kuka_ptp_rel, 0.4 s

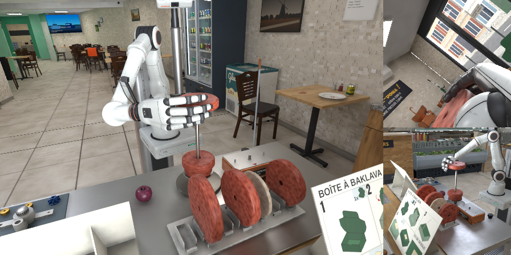R joints 42 9 121 58 115 -82, 537 -50 355, 10 99 5, 99 -11 13, 120, tips 21 -9 177, 30 116 180, 5 150 177, -18 146 172, -39 134 153. Torso joints 468. Camera 1181 -394 571, -82 41 -40, 46 88 -4

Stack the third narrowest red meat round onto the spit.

PTP_REL {A1 0.48, A2 1.05, A3 0.95, A4 -0.77, A5 1.67, A6 -3.46}
GRIP(105.4)
SET_ring({ring_x -0.3, ring_y -1.3, ring_z 1.7})
